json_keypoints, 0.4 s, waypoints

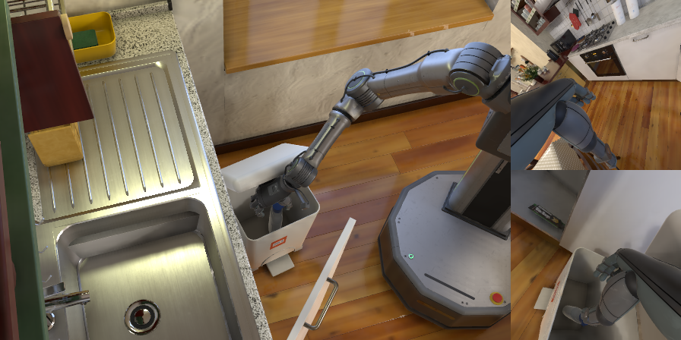R 332 -648 416, -17 9 -98, 60 -78 -17, 72, tips 18 11 148, 25 101 149, 5 100 149, -15 101 145, -33 104 130. L 444 406 1194, 0 0 -100, -100 0 0, 114, tips 18 13 147, 25 -124 148, 5 -124 149, -15 -125 145, -33 -123 122. Camera 1197 -324 2241, -46 -22 -86, -48 88 4
{"right": {"points": [351.9, -659.1, 533.5, 304.1, -612.6, 423.6, 359.8, -684.2, 407.7], "thumb": [18.1, 10.7, 147.9], "index": [24.6, 100.7, 149.4], "middle": [4.7, 100.4, 149.0], "ring": [-15.2, 101.0, 144.7], "little": [-32.8, 103.9, 129.9]}, "left": {"points": [443.9, 406.0, 1314.2, 376.6, 406.1, 1194.3, 510.8, 406.2, 1194.1], "thumb": [17.9, 12.6, 147.0], "index": [25.1, -124.1, 148.4], "middle": [4.8, -124.5, 149.1], "ring": [-14.9, -125.3, 144.7], "little": [-33.4, -122.9, 122.4]}}

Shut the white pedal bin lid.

{"right": {"points": [429.9, -600.9, 551.4, 373.5, -553.7, 445.9, 436.4, -617.8, 424.1], "thumb": [18.0, 10.8, 147.9], "index": [24.6, 100.4, 148.6], "middle": [4.7, 100.5, 148.9], "ring": [-15.2, 101.1, 144.7], "little": [-32.9, 103.2, 129.9]}, "left": {"points": [443.9, 406.1, 1314.2, 376.8, 406.1, 1194.3, 511.0, 406.2, 1194.2]}}
